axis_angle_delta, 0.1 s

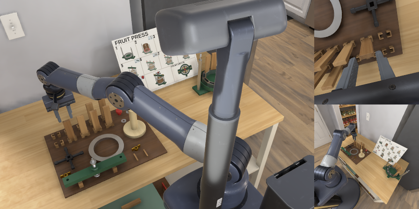R 639 357 156, 1 0 -100, 1 100 0, 36. Base. Camera -340 419 1041, 65 -32 -68, -48 -88 -4

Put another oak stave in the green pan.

position: 0.1 0.0 -2.4; rotation: 0.03 -0.09 -1.00 0.4; gripper: 4.3
base: 0.0 0.0 0.0
